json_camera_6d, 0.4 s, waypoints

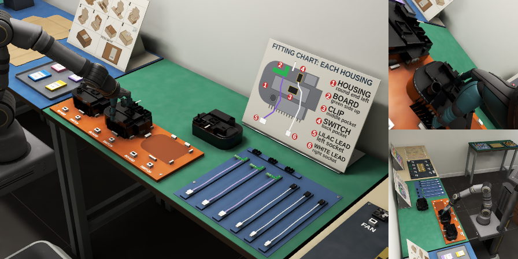R -240 -58 1936, 3 84 55, 63 -44 64, 59, tips 13 -10 104, 13 88 104, 5 37 55. Base. Camera 1079, -1 -84 -55
{"arm": {"position": [-0.240, -0.058, 1.936], "rotation": [-0.778, -0.326, 0.537, 0.628, -0.440, 0.642], "gripper": 0.059, "thumb": [0.013, -0.010, 0.104], "index": [0.013, 0.088, 0.104], "middle": [0.005, 0.037, 0.055]}, "base": [0.000, 0.000, 0.000]}

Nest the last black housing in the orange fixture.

{"arm": {"position": [-0.240, -0.086, 1.918], "rotation": [-0.777, -0.326, 0.538, 0.629, -0.439, 0.642], "gripper": 0.061, "thumb": [0.013, -0.011, 0.103], "index": [0.013, 0.089, 0.104], "middle": [0.005, 0.036, 0.062]}, "base": [0.000, 0.000, 0.000]}
